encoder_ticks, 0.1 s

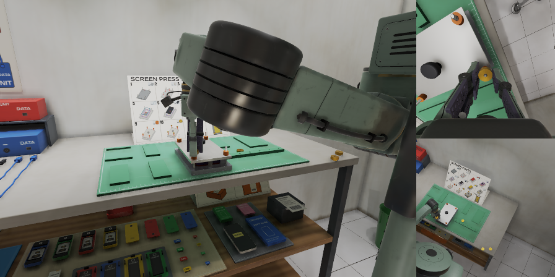R joints -104 103 76 115 73 97 -79, 530 294 84, 0 0 -100, -91 42 0, 24. Torso joints 592. Base. Camera -40 462 284, 90 -33 -28, -34 -94 1
867,3215,2915,3360,2874,3149,1144,24,592,0,0,2048

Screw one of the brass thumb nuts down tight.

873,3202,2908,3359,2883,3162,1464,12,592,0,0,2048
